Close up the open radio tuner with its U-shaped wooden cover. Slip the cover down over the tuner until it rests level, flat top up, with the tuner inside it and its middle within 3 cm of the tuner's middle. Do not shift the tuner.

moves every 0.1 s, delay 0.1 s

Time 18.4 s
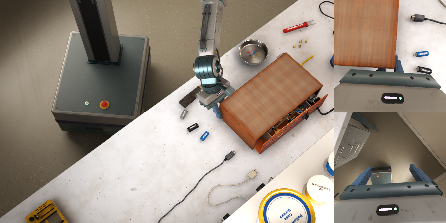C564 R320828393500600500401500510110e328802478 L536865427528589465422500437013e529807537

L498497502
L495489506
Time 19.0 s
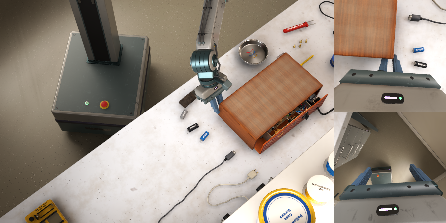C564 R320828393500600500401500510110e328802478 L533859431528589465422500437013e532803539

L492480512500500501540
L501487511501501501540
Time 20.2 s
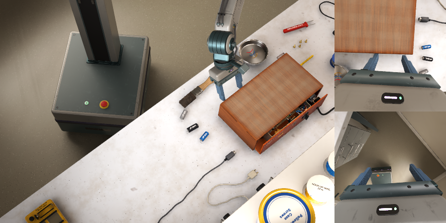C564 R319828393500600500401500510110e328802478 L544849440521593469420498440066e552768541

L506498493
L504498495
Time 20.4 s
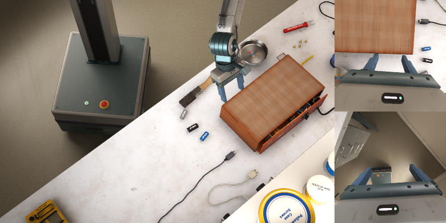C564 R320828393500600500401500510110e328802478 L545849439521593469420498440066e552771541

hold
L497497504
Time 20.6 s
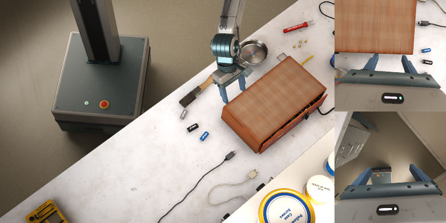C564 R320828393500600500401500510110e328802478 L546849438521593469420498440066e551773541

L493495510
L487492519
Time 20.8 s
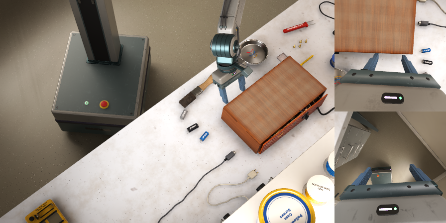C564 R320828393500600500401500510110e328802478 L546849438521593469420499440066e551773541

L482490525
L482491525
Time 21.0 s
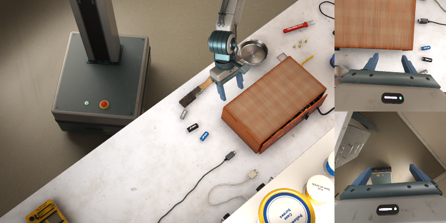C564 R320828393500600500401500510110e328802478 L543848441522593469420499440066e553768541

L485493520
L491496512
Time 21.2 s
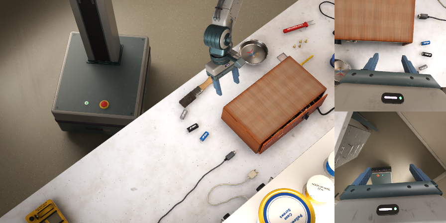C564 R320828393500600500401500510110e328802478 L540847445522593469420499440066e556757539

hold
hold
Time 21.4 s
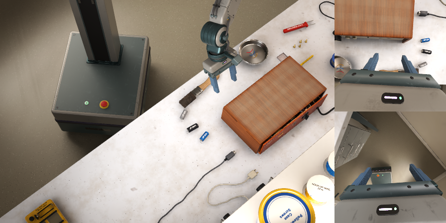C564 R319828393500600500401500510110e328802478 L539847447522593469420499440066e557750537

L500497502
hold
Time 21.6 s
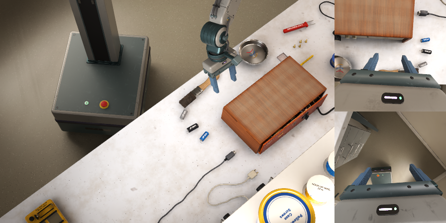C564 R320828393500600500401500510110e328802478 L539847447521593469420498440066e557750536

hold
hold
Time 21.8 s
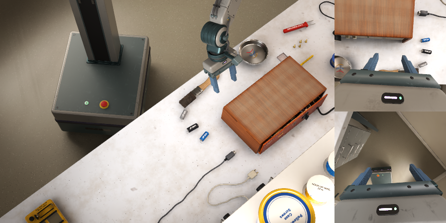C564 R320828393500600500401500510110e328802478 L539847447521593469420498440066e557749536

hold
hold
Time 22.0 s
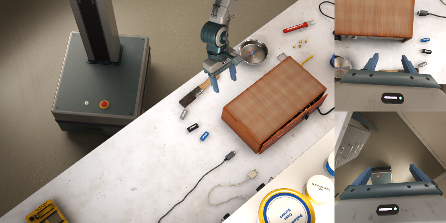C564 R320828393500600500401500510110e328802478 L539846447521593469420499440066e557749536

hold
hold
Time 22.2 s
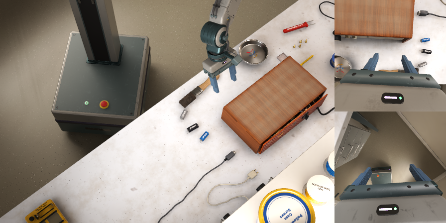C564 R320828393500600500401500510110e328802478 L539847447521593469420498440066e557749536

hold
hold
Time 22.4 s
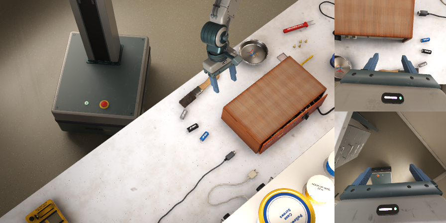C564 R320828393500600500401500510110e328802478 L539847447521593469420498440066e557749536

done
